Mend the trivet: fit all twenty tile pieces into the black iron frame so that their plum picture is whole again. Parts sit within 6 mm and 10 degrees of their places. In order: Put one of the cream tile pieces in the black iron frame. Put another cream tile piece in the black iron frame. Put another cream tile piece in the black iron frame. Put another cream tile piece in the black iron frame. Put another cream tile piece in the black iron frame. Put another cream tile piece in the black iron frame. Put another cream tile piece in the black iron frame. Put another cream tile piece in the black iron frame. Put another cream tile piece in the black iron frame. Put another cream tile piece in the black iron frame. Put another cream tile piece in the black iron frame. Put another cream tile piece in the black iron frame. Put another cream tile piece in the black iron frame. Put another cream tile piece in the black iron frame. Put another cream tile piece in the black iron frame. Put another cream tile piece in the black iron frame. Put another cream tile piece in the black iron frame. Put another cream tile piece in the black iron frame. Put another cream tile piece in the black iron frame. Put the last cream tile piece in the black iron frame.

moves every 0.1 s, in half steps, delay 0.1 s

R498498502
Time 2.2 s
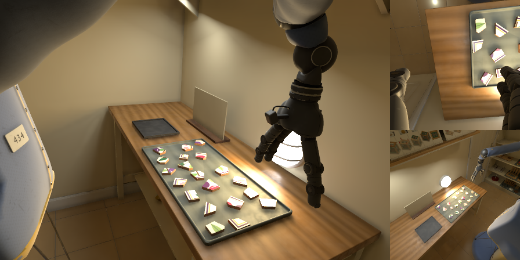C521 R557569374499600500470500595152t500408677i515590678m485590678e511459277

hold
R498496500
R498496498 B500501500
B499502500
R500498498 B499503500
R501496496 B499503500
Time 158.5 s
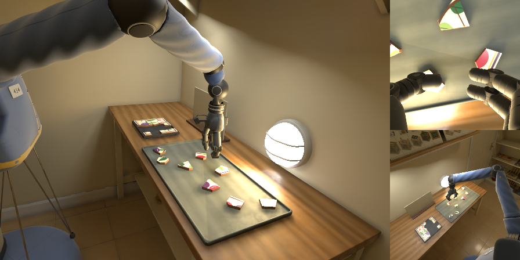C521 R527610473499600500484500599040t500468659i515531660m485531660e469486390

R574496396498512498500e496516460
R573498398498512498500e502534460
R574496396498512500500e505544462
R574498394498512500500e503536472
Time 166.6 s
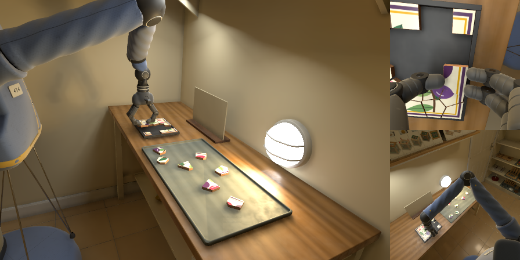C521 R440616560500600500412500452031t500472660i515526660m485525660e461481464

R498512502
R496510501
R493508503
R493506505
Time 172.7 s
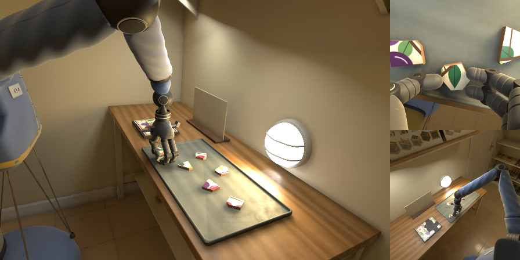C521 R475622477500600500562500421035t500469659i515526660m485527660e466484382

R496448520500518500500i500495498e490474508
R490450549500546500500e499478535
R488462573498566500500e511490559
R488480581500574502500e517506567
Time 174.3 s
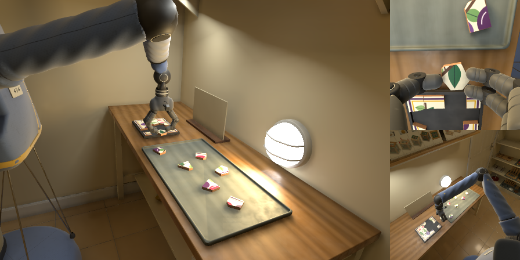C521 R467611528500600500405500469035t500469659i515526660m485527660e473489424

R489496565500576498500e489490565
R489496567500574498500e494508560
R487498567502574500500e501528557
R488498569502576500500e489504563
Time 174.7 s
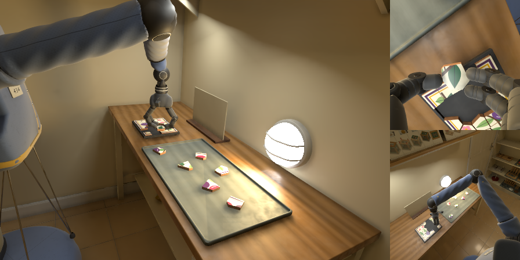C521 R465611542500600500403500524035t500469659i515526660m485527660e471489438

R490498571500576498500e484496570
R487498575500576498500e486512573
R486500579502574498500e484512572
R486502583502574500500e476506579
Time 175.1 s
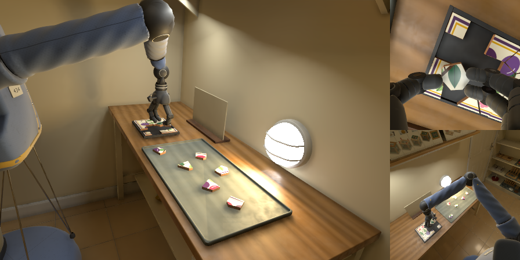C521 R463611558500600500431500573035t500469659i515526660m485527660e468490453

R487506575502562500500e480514571
R491514557500544498500
R493512533500526498500
R495506513
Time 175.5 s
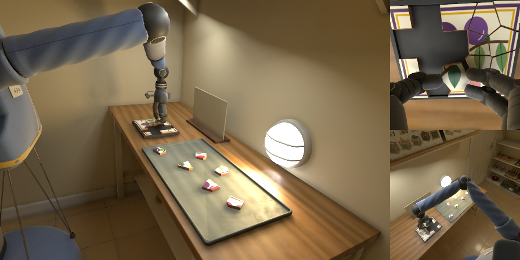C521 R461613572500600499466501594035t500469659i515526660m485527660e464493467

hold
hold
hold
R498506500
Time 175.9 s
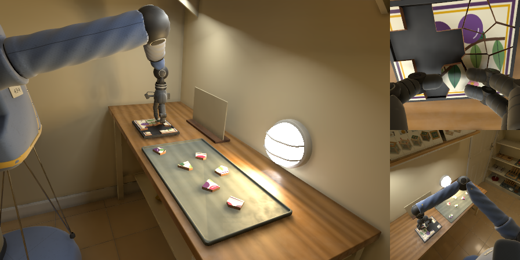C521 R461614572500600500468500595035t500469659i515526660m485527660e464494469

R498516500500498500500
R498518500
R498514500
R498510500
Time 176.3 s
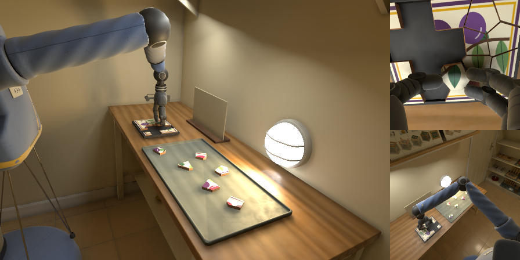C521 R461617572500600500467500594035t500469659i515526660m485527660e465496469

R498510502
R497506505
R499502506
R499498504
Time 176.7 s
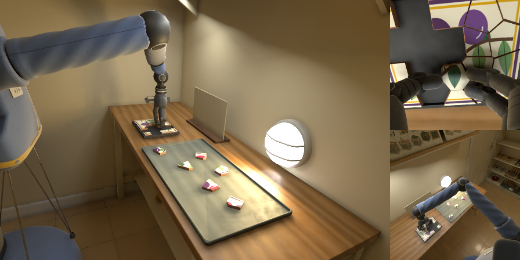C521 R461619573500600500467500594035t500469659i515526660m485527660e465498470

R498498502
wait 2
Rt500503498i500498499m500498499
R498496502t500500499i500499500m500499500
Rt500498500i500502500m500502500
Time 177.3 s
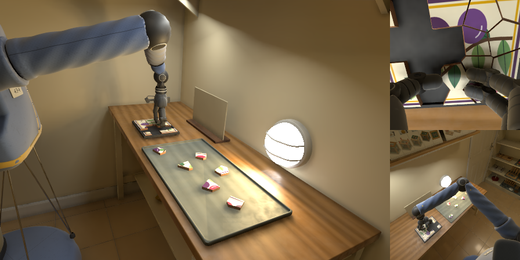C521 R461619573500600500467500594035t500469659i515526660m485527660e465498470

R498492502t500497500i500503500m500503500
R498476500t500495500i500507500m500506500
R504456493500502500500i500507500m500506500
R523454464500506500500t500498500i500505500e508472459
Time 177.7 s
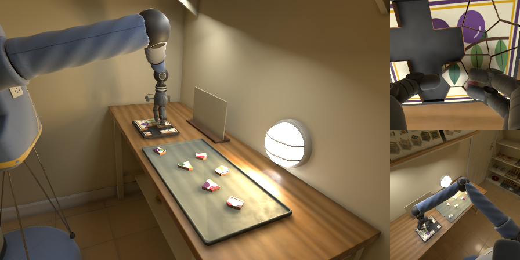C521 R462614573500600500467500594045t500464659i515532660m485532661e464495468

R547462430500508500500e518476430
R564478405500512500500t500501500e527488407
R572492394500514500500e530500400
R574498392500516502500e528506400
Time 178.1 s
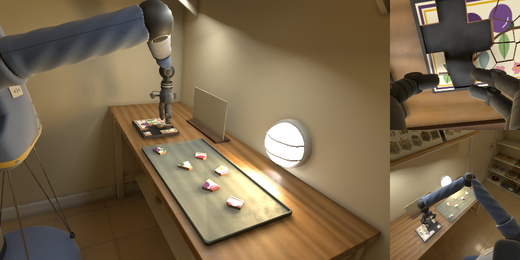C521 R472610557500600500474500597047t500464659i515534661m485534661e468491455

R572498392498518502500e522504400
R570498392498518500500e517506403
R572496392498518500500e513504405
R574498392498518500500e508504408
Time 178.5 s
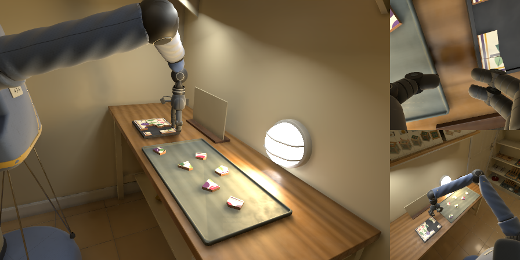C521 R488610534500600500486500599046t500465659i515534661m485534661e473491433

R574498392498518500500e505506411
R572498392498516500500e503508413
R572498392498516500500e500510416
R569502399498514498500e498512426
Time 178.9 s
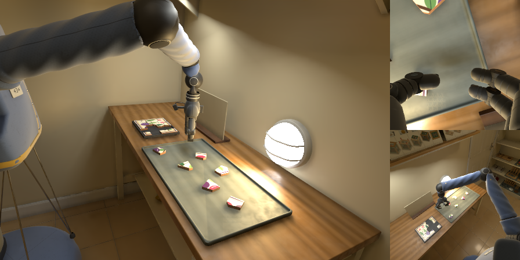C521 R505610510499600500499500600046t500465659i515534661m485534661e474492413

R561510408498512498500e498512438
R543520435500508500500
R526526462
R509518484498502500500
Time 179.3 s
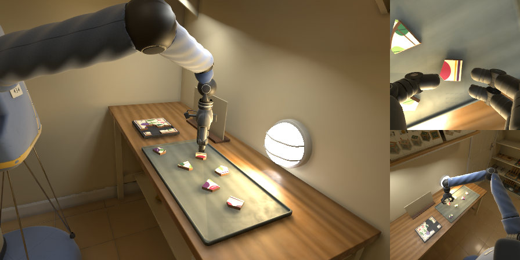C521 R517613493499600501507499600046t500465659i515534661m485534661e473494399

R501504496
hold
hold
R498510502
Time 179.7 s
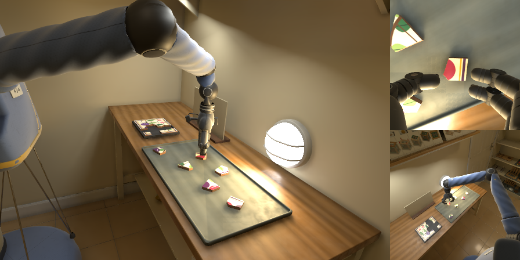C521 R518615492499600500507500600046t500465659i515534661m485534661e474496398

R498522502
R498528500
R498522500
R498514502
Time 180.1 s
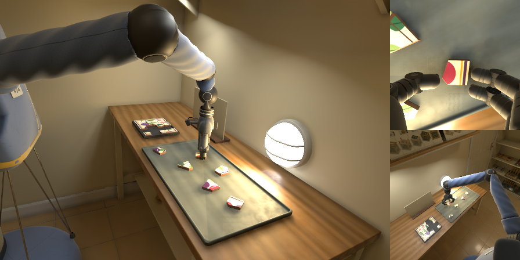C521 R518620492499600500507500600046t500465659i515534661m485534661e475499398

R498506502
hold
R498498502
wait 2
Rt500503500i500497500m500495500
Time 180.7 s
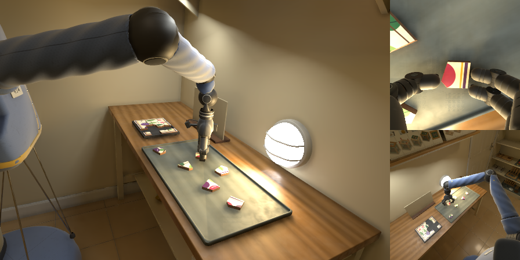C521 R518622492500600500507500600046t500465659i515534661m485534661e475500398

Rt500504500i500496500
Rt500503500i500495500m500494500
Rt500506500i500495500m500494500
Rt500501500i500495500m500499500
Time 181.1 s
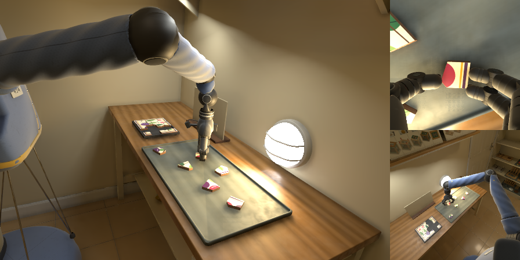C521 R518622492500600500507500600038t500468659i515529660m485529661e475500398

Ri500499499m500499499
Rt500502498i500499499m500497498
Rt500504498i500498499m500496499
R498494502t500506498i500496499m500495499
R498476502
R495456503500494498500m500495498
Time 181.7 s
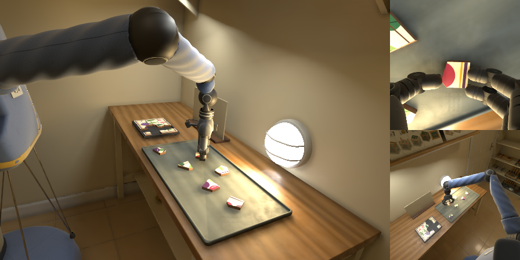C521 R518621492499600500507500600037t500468659i515528660m485528661e475500398

R478448516500470498500e492466511
R461452531498444500500t500506497e489454524
R453468542498428502500e493466533
R453482544500426502500e495474534
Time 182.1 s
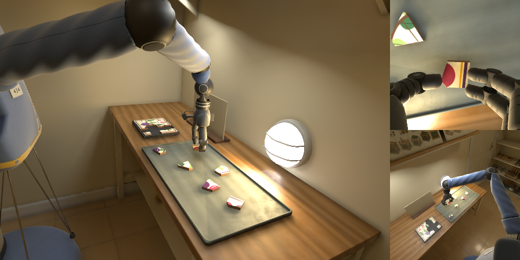C521 R511611498500600500472500596037t500468659i515528660m485528661e473491401

R453494542500428500500e495478534
R453494540500428500500e496480532
R456496538500426500500e495482534
R458496537500426500500
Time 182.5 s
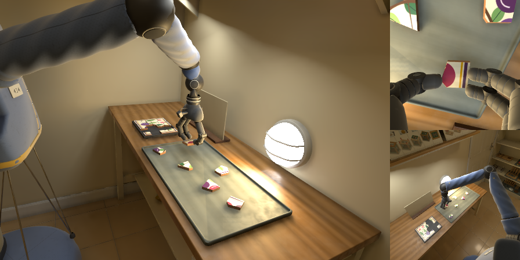C521 R502611506500600500426500567037t500468659i515528660m485528661e471485408

R458496537500428500500
R458496535500428502500
R460498535500426502500e493480535
R460498535500426500500e491476537
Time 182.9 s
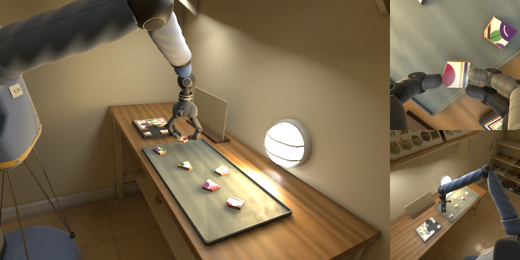C521 R494611512500600500403500525037t500468659i515528660m485528661e470482413

R461496533500428500500e489476533
R459496533500428500500
R460496535500428500500
R460496535500428500500
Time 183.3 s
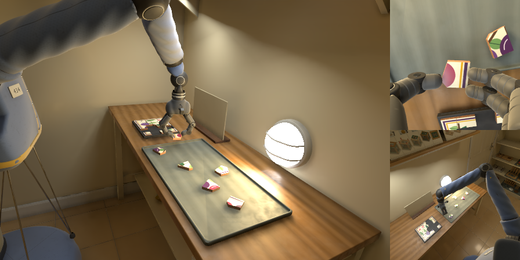C521 R485611520500600500406500465037t500468659i515528660m485528661e467475424

R461498533500428500500e486478538
R461498533500426500500e484476540
R460496535502426500500e484478540
R458496537500428500500
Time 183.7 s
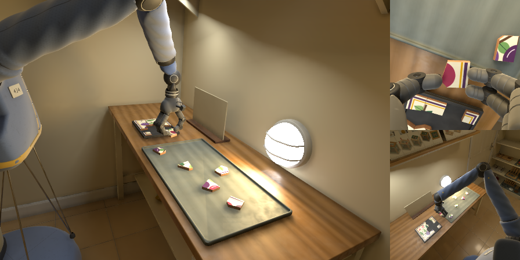C521 R478611527500600500433500426037t500468659i515528660m485528661e464471430

R456498536500428500500
R456496538500428500500
R456496538500426500500
R453498542500426500500e478480551
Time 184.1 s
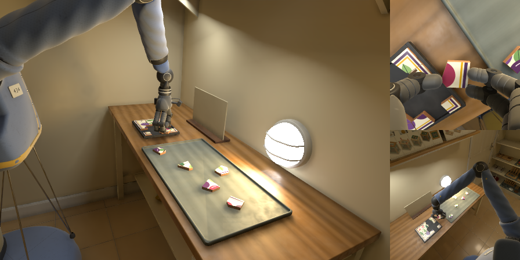C521 R469611534500600500481500402037t500468659i515528660m485528661e460466440

R448500545500428500500e475480556
R448502545500430500500e475484556
R456510536502444500500e483496546
R468516526502462500500e491506533
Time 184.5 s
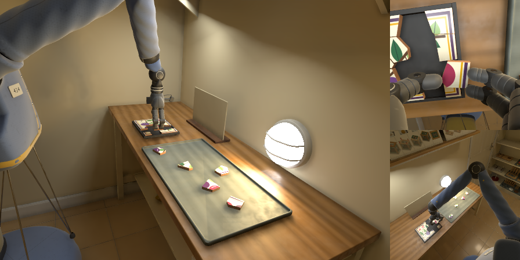C521 R458612544500600500537500407037t500468659i515528660m485528661e453461454

R483512513500482500500e500510518
Re503508507
R498496502502500500500
hold
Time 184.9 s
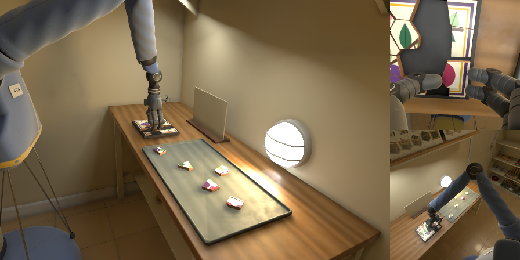C521 R456614546500600500545500411037t500468659i515528660m485528661e453461456

R498498502500500500500
R498508502
R498514500
R498516500
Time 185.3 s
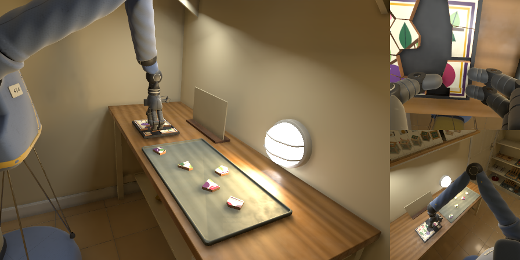C521 R456616546500600500545500411037t500468659i515528660m485528661e453462456

R498512500
R498510500
R498510500
R496510497
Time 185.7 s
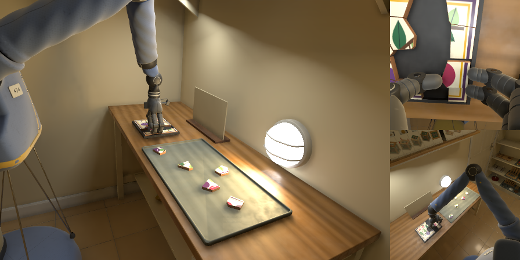C521 R456618545500600500545500411037t500468659i515528660m485528661e454464457

R496506497
R496502497
R498502500
hold
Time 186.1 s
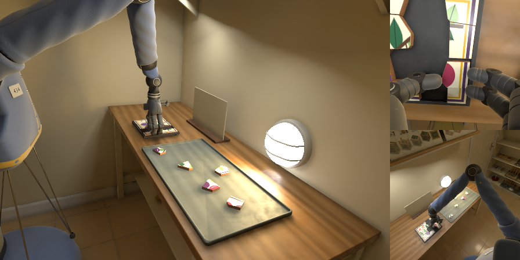C521 R456620545500600500545500411037t500468659i515528660m485528660e455465457

hold
R498500500500498500500t500505498i500497499m500496500
Rt500502499i500499500m500499500
R498498502t500499500i500501500m500501500
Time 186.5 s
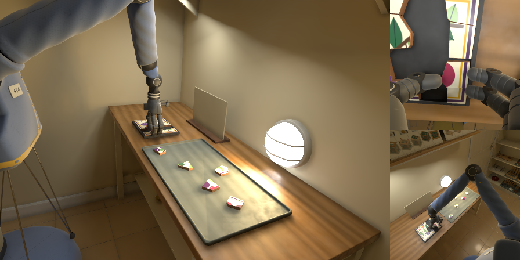C521 R456620545500600500546500411037t500468659i515528660m485528660e455465457

R498494502t500498500i500502500m500502500
R498478500500502500500t500496500i500504500m500504500
R503458495500508500500t500495501i500506501m500506501
R526450473500526498500
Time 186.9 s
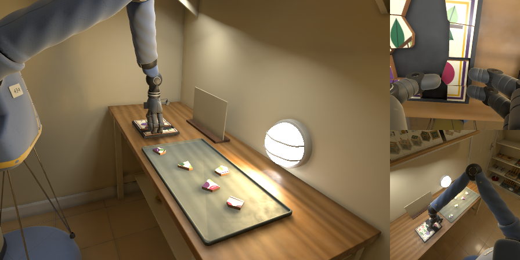C521 R456617544499600500545500411043t500465659i515531660m485531660e454464456

R553456447500546498500t500499500e511486433
R572474427500560500500i500502500e525504417
R579488420500568502500
R579498422500572502500e548552403
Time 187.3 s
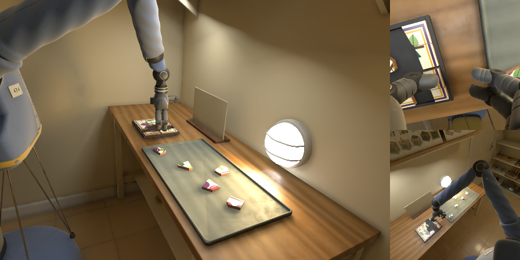C521 R468609532500600500511500401049t500463659i515535661m485534661e456461443

R574500425498574500500e545556407
R569500428498572500500e530544422
R565496431498572498500e520530433
R564496433498572498500e515526436
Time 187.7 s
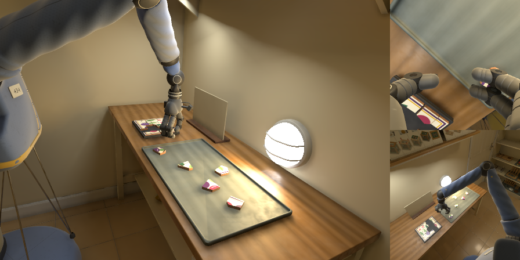C521 R485610516499600501457500410049t500463659i515535661m485534661e464470423

R564498433498572500500e514528442
R564500435498572500500e513530445
R566498436498572500500e511528447
R564496435500572498500e509528447
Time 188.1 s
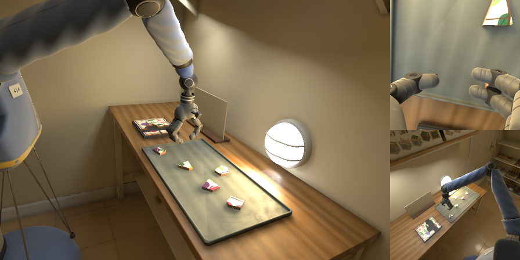C521 R501610500499600500413500451049t500463659i515535661m485534661e467477406

R567498432500572498500e506530448
R567498430498572500500
R569498428498572500500
R574496427498572498500
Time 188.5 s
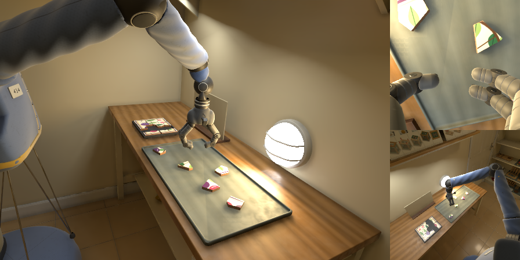C521 R514610487499600500400499496049t500463659i515535661m485534661e468481397

R577498421498572498500e506530460
R575504421500568500500e506530469
R571510429500558498500
R553520447498542498500
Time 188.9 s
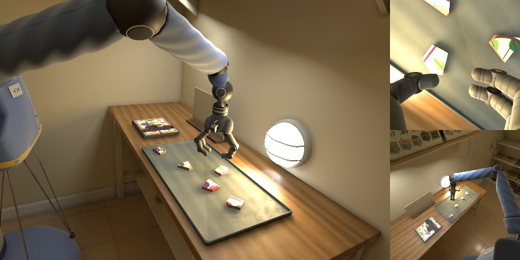C521 R530611470499600501411499546049t500463659i515535661m485534661e469487387

R531526469498526498500
R511518488
hold
hold
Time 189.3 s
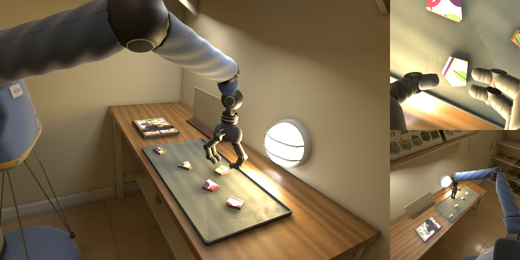C521 R537615464500600500420500560049t500463659i515535661m485534661e470492384

hold
hold
R500510500500502500500
R502522500
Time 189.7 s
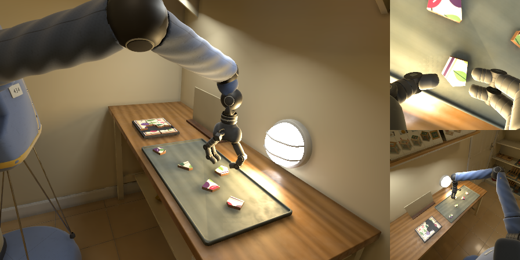C521 R537615464500600500420500560049t500463659i515535661m485534661e470492384

R500528500
R498522500
R498512502
R498506502
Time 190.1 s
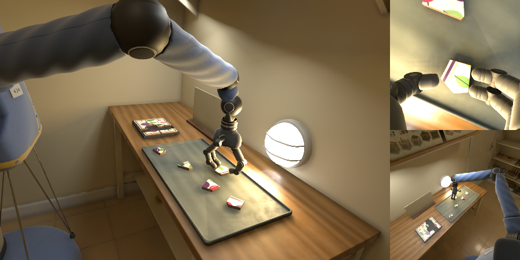C521 R537621464500600500421500561049t500463659i515535661m485534661e471496385

hold
hold
hold
Rt500505499i500495499m500496499
hold
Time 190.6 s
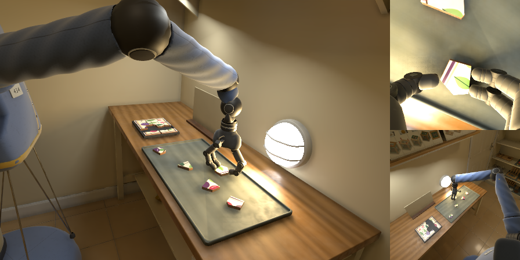C521 R537622464500600500421500561049t500463659i515535661m485534661e471496385

hold
Rt500503500i500494500m500499500
Rt500503499i500499499
Rt500505498i500498498m500497499
Rt500507498i500496498m500496499
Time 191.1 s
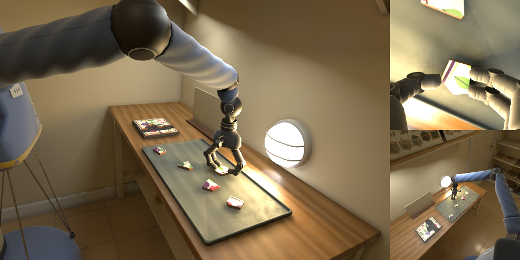C521 R537622464500600500421500561042t500467659i515531660m485532660e471496384

Rt500506498
R498486502
R498466502
R488450518500492500500e495472515
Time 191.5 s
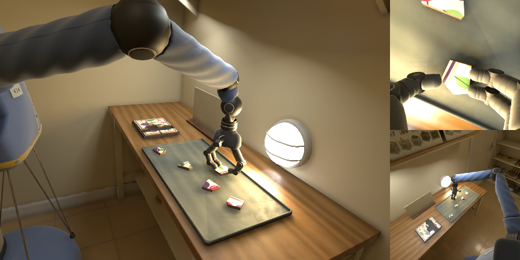C521 R537620464500600500421500561041t500468659i515531660m485532660e471496384

R468444549500482500500
R449454582498472500500
R437476602498462500500
R432492609500458500500e508486573
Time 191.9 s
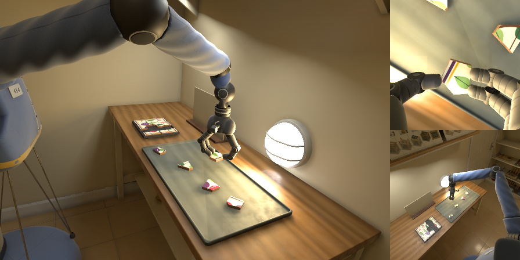C521 R528611479500600500410500544041t500468659i515531660m485532660e470488393

R429498610500454502500e505486576
R429496612500450500500e504488580
R429496612500450500500e504490582
R429496612500448500500e501490586
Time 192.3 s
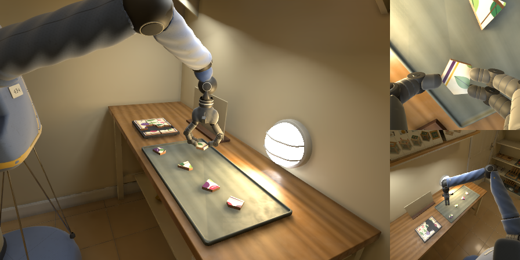C521 R513611502501600499400501510041t500468659i515531660m485532660e471484410

R429496612502446502500e497490589
R429498610502446502500e494492591
R431496611500448500500e490492592
R429496612500448500500e487492597
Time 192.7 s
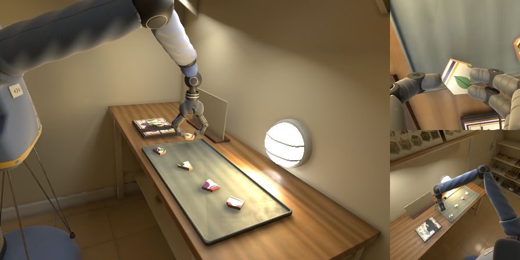C521 R500611523500600500403500475041t500468659i515531660m485532660e469481424

R429496612502450500500e482494598
R431496613502452500500
R431496611500454500500
R432498605500460500500
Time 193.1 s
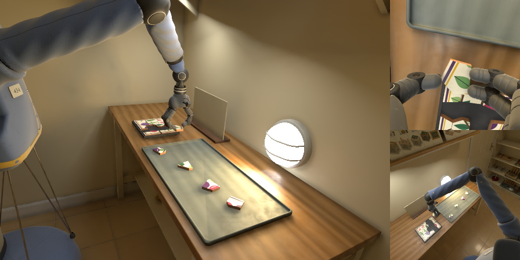C521 R485611547500600500419500441041t500468659i515531660m485532660e465479446

R438502598502466500500e472502588
R450508580502474500500e477508573
R465514552502484498500
R480514527502492498500
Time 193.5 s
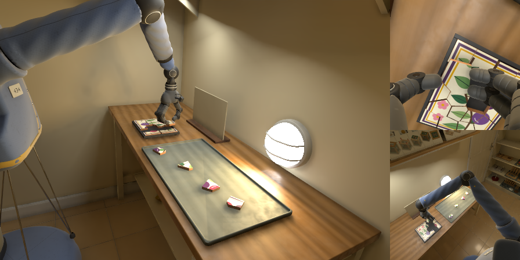C521 R474612566500600499435499424041t500468659i515531660m485532660e459478465

hold
hold
hold
R498498502
